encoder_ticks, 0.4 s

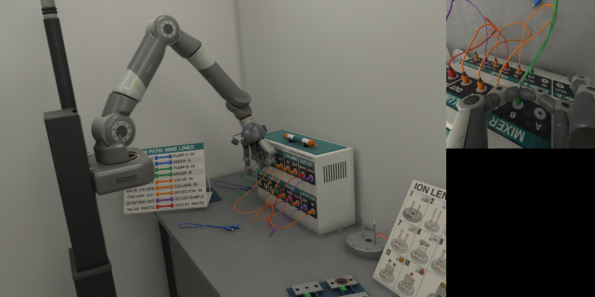R joints -16 32 -10 111 -39 35 -74, 616 -24 205, 20 -32 -93, -9 94 -34, 0, tips 0 -13 159, 30 100 174, 0 8 160, -30 99 174. Torso joints 960. Base. Camera -117 -1414 689, 36 90 -25, 91 -39 -11
1871,2417,1934,3315,1606,2451,1209,0,0,-13,159,30,100,174,0,8,160,-30,99,174,960,0,0,2048

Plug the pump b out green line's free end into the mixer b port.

1885,2427,1948,3289,1608,2462,1174,0,0,-1,151,30,107,170,0,-9,149,-30,108,169,960,0,0,2048
